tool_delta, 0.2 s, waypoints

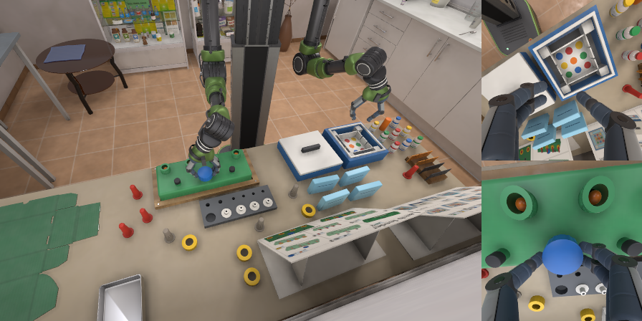R -114 721 517, 1 100 0, 96 -1 29, 50, tips 0 -33 145, 12 34 147, -12 33 147. L 531 597 734, 0 100 0, 96 0 -28, 44, tips 0 31 145, 12 -30 147, -12 -30 147. Base. Camera 814, 3 78 63, 100 -4 0

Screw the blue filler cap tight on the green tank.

R501500500501501559485t500506500i500495499m500495499 L500500500500500500501t500500500i500500500m500500500 B500500500
